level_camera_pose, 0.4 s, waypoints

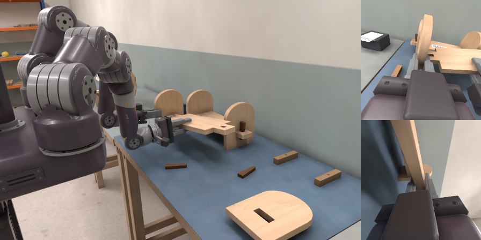R 10 364 987, 90 -4 43, -8 -99 8, 22. L -117 353 1117, 82 11 56, 57 2 -82, 18. Base. Camera 476, -2 33 94, 100 5 0
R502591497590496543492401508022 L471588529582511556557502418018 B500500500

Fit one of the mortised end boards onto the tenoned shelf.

R502590497590496543492401508000 L471587528583511555556489418000
